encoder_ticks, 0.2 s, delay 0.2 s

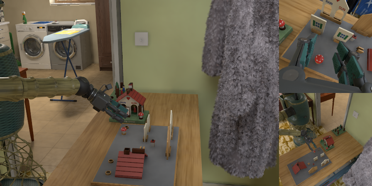R joints 125 60 53 124 47 55 80, 781 -277 913, 79 2 -61, 3 -100 0, 48. Torso joints 474. Camera 900 -1571 1469, -3 94 -33, 100 2 -2
3468,2728,2650,3461,2588,2669,2959,48,474

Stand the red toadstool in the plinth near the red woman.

3447,2727,2643,3464,2554,2664,2980,48,474
